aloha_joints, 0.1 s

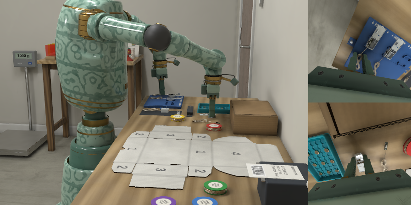R joints 93 34 -107 83 -115 83 25, 541 -205 839, 0 0 -100, 2 -100 0, 22. L joints 73 32 -94 134 96 -114 -25, 306 93 853, 7 -1 -100, 27 -96 3, 17. Torso joints 303. Base. Camera 517 -1730 1252, -13 96 -24, 99 13 0
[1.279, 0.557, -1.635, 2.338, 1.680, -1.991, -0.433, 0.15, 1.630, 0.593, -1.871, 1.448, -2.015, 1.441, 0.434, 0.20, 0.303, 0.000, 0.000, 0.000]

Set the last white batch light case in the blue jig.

[1.269, 0.563, -1.632, 2.328, 1.675, -1.982, -0.444, 0.00, 1.633, 0.593, -1.871, 1.448, -2.014, 1.444, 0.431, 0.15, 0.303, 0.000, 0.000, 0.000]
